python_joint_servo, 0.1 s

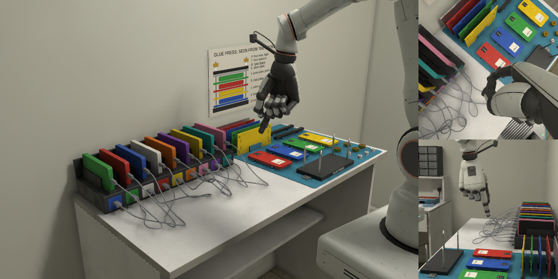R joints 11 16 98 -11 73 40, 618 -14 215, -7 67 -74, 28 -70 -66, 0, tips 46 111 134, 41 156 172, 7 57 91, -14 53 84, -31 53 78. Torso joints 518. Base. Camera -288 748 572, 79 -51 -34, -55 -84 -2
arm.servo_j([0.191, 0.272, 1.702, -0.195, 1.271, 0.695])
arm.gripper.move(0.000)
arm.move_thumb(0.046, 0.111, 0.134)
arm.move_index(0.041, 0.156, 0.172)
arm.move_middle(0.007, 0.057, 0.091)
arm.move_ring(-0.014, 0.053, 0.084)
arm.move_little(-0.031, 0.053, 0.078)
torso.move(0.518)
base.move(0.000, 0.000, 0.000)

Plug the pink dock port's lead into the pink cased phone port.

arm.servo_j([0.156, 0.259, 1.725, -0.180, 1.223, 0.590])
arm.move_thumb(0.046, 0.110, 0.134)
arm.move_little(-0.031, 0.053, 0.079)
